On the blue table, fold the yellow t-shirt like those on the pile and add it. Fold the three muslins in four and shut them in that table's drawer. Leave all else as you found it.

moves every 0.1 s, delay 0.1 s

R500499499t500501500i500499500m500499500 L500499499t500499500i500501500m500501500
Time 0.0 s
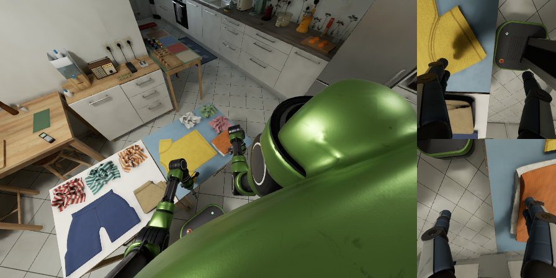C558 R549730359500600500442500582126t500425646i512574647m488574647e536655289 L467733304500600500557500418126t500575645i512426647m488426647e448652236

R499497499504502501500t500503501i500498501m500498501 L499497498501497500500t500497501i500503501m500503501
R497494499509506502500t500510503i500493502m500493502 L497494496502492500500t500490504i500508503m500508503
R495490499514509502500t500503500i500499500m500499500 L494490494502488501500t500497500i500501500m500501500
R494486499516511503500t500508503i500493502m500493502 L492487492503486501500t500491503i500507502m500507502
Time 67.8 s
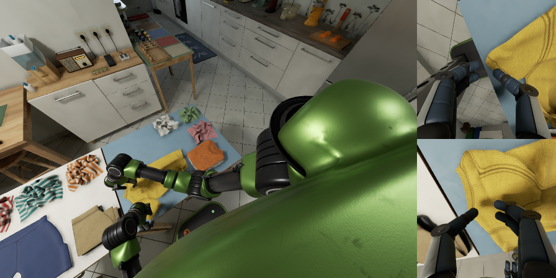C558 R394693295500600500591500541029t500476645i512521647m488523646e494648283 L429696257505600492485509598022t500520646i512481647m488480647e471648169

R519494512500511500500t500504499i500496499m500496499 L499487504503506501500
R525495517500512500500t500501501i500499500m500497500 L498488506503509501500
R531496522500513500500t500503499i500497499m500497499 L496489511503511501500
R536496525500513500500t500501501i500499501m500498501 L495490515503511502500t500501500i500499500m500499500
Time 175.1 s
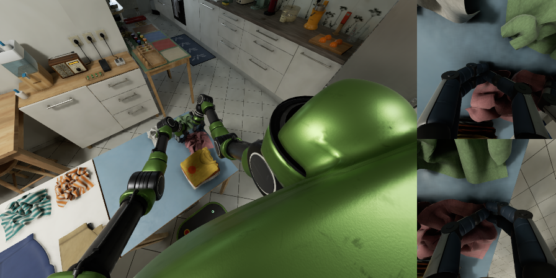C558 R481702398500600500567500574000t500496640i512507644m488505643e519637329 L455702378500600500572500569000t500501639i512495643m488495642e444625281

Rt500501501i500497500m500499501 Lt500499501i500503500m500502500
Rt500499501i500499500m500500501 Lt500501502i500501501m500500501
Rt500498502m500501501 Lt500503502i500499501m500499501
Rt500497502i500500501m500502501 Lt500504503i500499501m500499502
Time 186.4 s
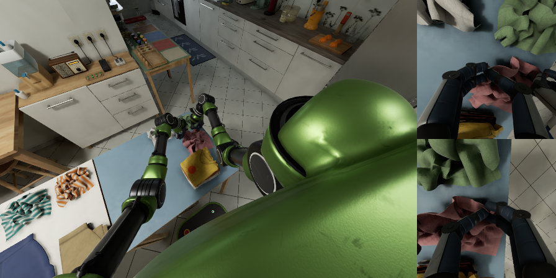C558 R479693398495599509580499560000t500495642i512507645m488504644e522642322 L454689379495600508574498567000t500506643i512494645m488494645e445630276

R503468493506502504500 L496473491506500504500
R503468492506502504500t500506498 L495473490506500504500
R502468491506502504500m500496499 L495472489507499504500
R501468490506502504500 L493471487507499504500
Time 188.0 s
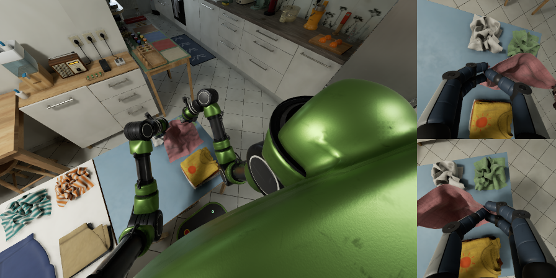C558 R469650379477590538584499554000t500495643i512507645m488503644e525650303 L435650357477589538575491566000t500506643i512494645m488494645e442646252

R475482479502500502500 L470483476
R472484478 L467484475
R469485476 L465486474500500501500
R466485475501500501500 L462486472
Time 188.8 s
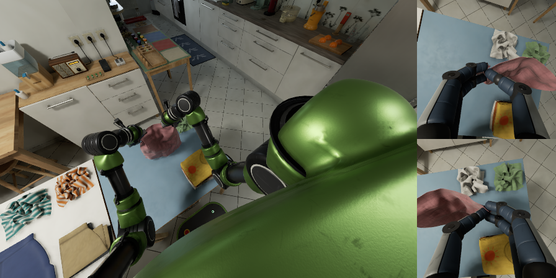C558 R449640364475588541585500553000t500495643i512507645m488503644e518650301 L412640340474588540575492566000t500506643i512494645m488494645e435649245

R460488471 L458489470
R460489472500500501500 L458490470
R461490472 L459490470
R462490473501500502500 L460491472
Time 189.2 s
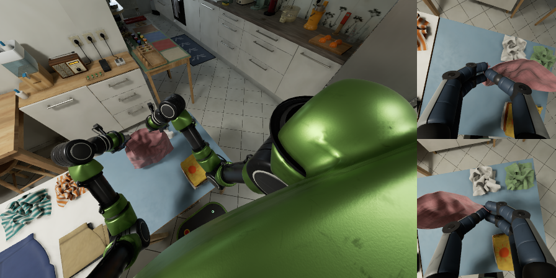C558 R435636355474588541585500552000t500495643i512507645m488503644e511648300 L398636331474587541575491566000t500506643i512494645m488494645e431649242

R464491474 L463491473
R467492476 L465491475501500501500
R470493478500501501500 L468492477
R473494480 L471493479
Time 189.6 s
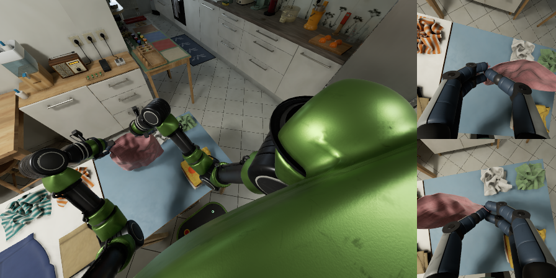C558 R423634347474587542585501552000t500495643i512507645m488503644e505647299 L385634322474587542575491565000t500506643i512494645m488494645e425648240

R476493482 L475494482
R480494485501500501500 L479494485
R485496488 L485495488
R492497493 L492497493
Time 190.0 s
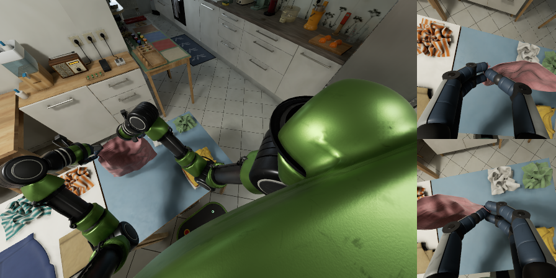C558 R415632341474587542586501551000t500495643i512507645m488503644e500645297 L377632317474587542575491565000t500506643i512494645m488494645e421647239

hold
L500499499
hold
hold
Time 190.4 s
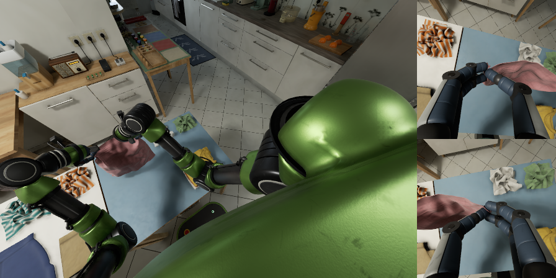C558 R414632340473586542586501551000t500495643i512507645m488503644e499644297 L375631315473587542575491565000t500506643i512494645m488494645e420647239

hold
hold
L502499500
R502499500
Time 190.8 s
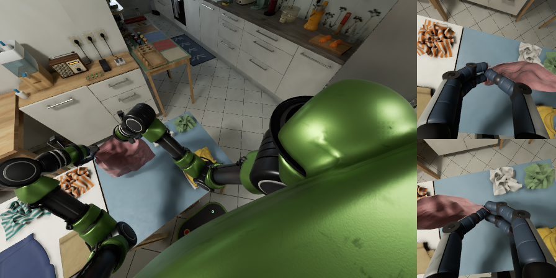C558 R414632340473586542586501551000t500495643i512507645m488503644e499644297 L375631315473587542575491565000t500506643i512494645m488494645e419647239

L503499500
hold
hold
hold
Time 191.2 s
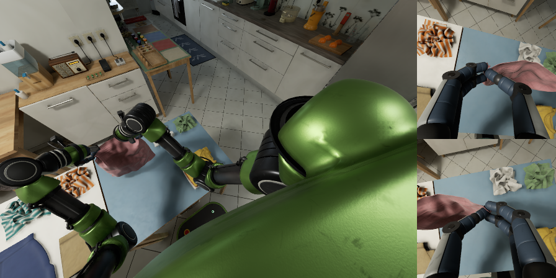C558 R414632340473586542586501551000t500495643i512507645m488503644e499644297 L375631315473587542575491565000t500506643i512494645m488494645e420647239

hold
R500502503 L499502503
R498506507499501499500 L496505506
R496509512 L493509510
R494511514 L491511513499500500500
R492513516499500500500 L489513515
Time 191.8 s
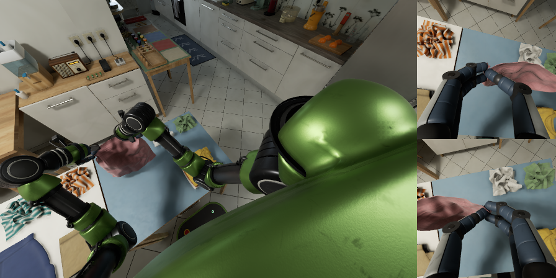C558 R415635340474587542586501551000t500495643i512507645m488503644e501645295 L376634314473587542575491566000t500506643i512494645m488494645e422648236

R492515517 L489514515499500499500
R493516517499500500500 L489516514
R493517516499500500500 L490516513
R495516512 L492517510499500500500
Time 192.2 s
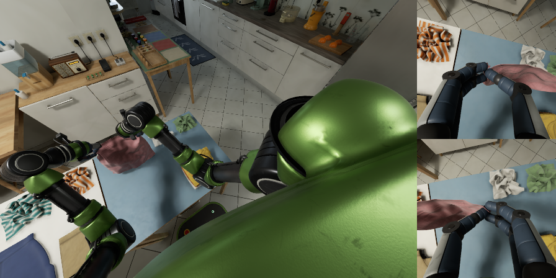C558 R410639348474588541586501551000t500495643i512507645m488503644e498644299 L370639323475588541575491565000t500506643i512494645m488494645e418646241

R497517509499500499500 L495517507
R500517504 L498517503499500500500
R502517500499500499500 L501517499499500499500
R505517496 L503517495
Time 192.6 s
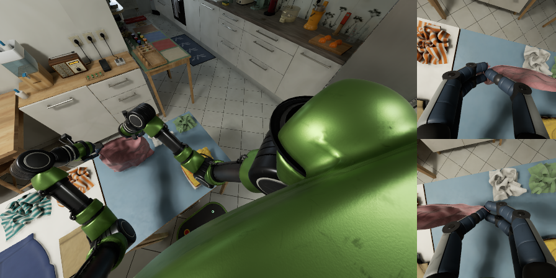C558 R409645351475588540586501551000t500495643i512507645m488503644e499644300 L368645325475588540575492566000t500506643i512494645m488494645e419646241

R507518493499500500500 L505518492499500499500
R508519490499500500500 L507519489
R509518488498500499500 L508518488498499499500
R509518487 L509518487
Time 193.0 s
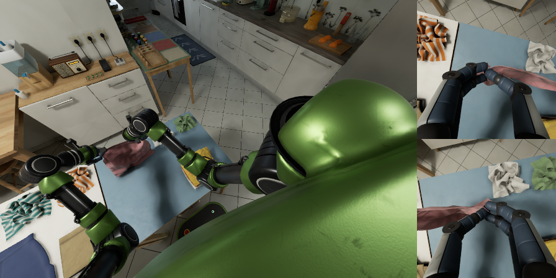C558 R410651349476589539586501551000t500495643i512507645m488503644e502646298 L369651323476589539575492566000t500506643i512494645m488494645e421648238

R509518487 L509518487
R510518487499500499500 L509518486498500499500
R511517486498500499500 L510517485
R512517484 L511517483498500499500
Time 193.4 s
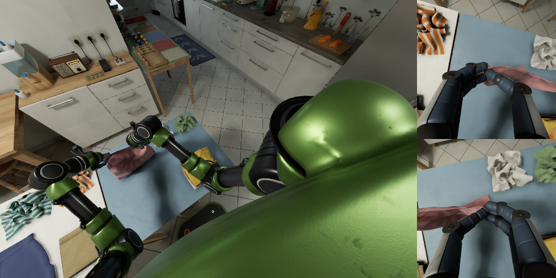C558 R413657345477590537586501551000t500495643i512507645m488503644e506648295 L371657318476590537574492566000t500506643i512494645m488494645e425650234

R512517482498500499500 L512517482498500499500
R513517481498500499500 L513517481498500499500
R514516480498500499500 L514516480498500499500
R515516479497500498500 L514515479498500499500
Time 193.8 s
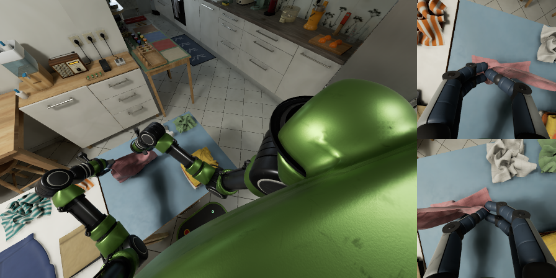C558 R417663339478591535586501551000t500495643i512507646m488503644e511650291 L375663313478591535574493566000t500506643i512494645m488494645e430652229

R515515479 L514515479497500498500
R514514479498500499500 L514514479
R514513479498500499500 L513513480498500498500
R513511480498500499500 L513512480498500499500
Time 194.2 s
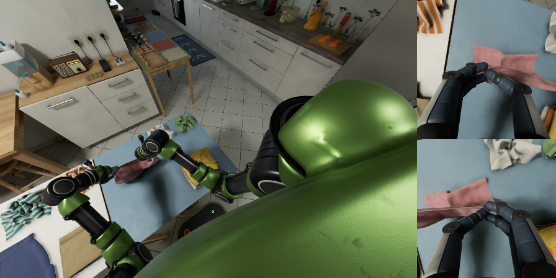C558 R424669329479592533586501551000t500495643i512507646m488503644e520653284 L382669303479592533574493567000t500506643i512494645m488494645e438654220

R514511480498500498500 L513510480498500499500
R514510479498500498500 L514510479498500499500
R514510478497500498500 L515510478498500499500
R514509478 L515509478498500499500
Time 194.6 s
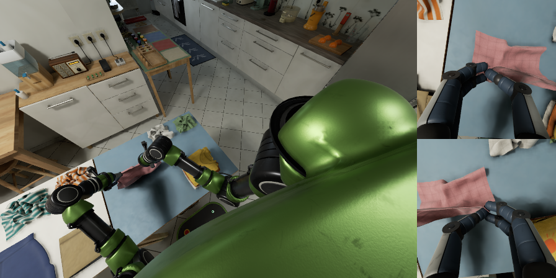C558 R428673323481593531586501551000t500495643i512507646m488503644e525654281 L386673296480593531574494567000t500506643i512494645m488494645e443655215

R514509479498500499500 L514508479497500499500
R514508480498500499500 L513508480497500498500
R512507482498500499500 L512507482
R510506485498500499500 L511506485498500498500
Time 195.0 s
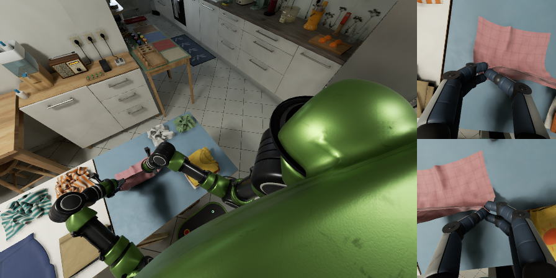C558 R432676316482594528586501551000t500495643i512507646m488503644e531655278 L390676289482594528574494567000t500506643i512494645m488494645e449656211

R508504488498500499500 L508504488498500499500
hold
L503501496
hold
